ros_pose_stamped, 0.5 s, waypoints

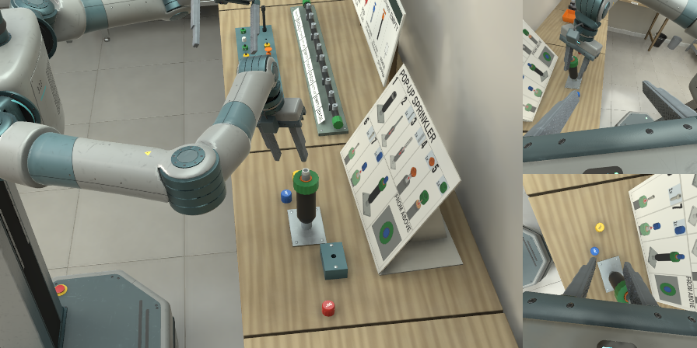R 659 -107 166, 25 9 -96, 89 -41 19, 54. L 537 94 351, -11 -81 -58, -95 -9 31, 128. Camera 522 -1356 1258, 4 74 -67, 99 -10 -5
right_pose: {position: {x: 0.6585, y: -0.1067, z: 0.1663}, orientation: {x: 0.829, y: 0.543, z: 0.130, w: 0.031}}
right_gripper: {position: 0.0545}
left_pose: {position: {x: 0.5365, y: 0.0938, z: 0.3508}, orientation: {x: 0.703, y: -0.544, z: 0.231, w: 0.397}}
left_gripper: {position: 0.1280}

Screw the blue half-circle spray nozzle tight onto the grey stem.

right_pose: {position: {x: 0.6488, y: -0.0833, z: 0.0643}, orientation: {x: 0.755, y: 0.656, z: 0.013, w: 0.006}}
left_pose: {position: {x: 0.5365, y: 0.0938, z: 0.3507}, orientation: {x: 0.703, y: -0.544, z: 0.231, w: 0.397}}
